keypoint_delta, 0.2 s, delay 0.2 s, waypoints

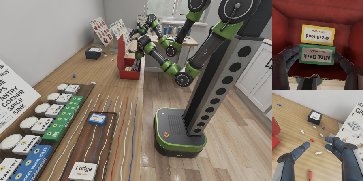R -32 311 1207, -85 53 3, -19 -36 91, 40, tips 0 -29 146, 12 28 147, -12 28 146. L 6 456 894, -26 96 2, 7 0 100, 89, tips 0 52 145, 12 -54 146, -12 -54 146. Base. Camera 506, 2 62 79, 100 -4 0

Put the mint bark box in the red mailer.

R500500500500502496499498504t500500500i500500500m500500500 L501530499498500488498500516t500481499i500516500m500516500 B500500500
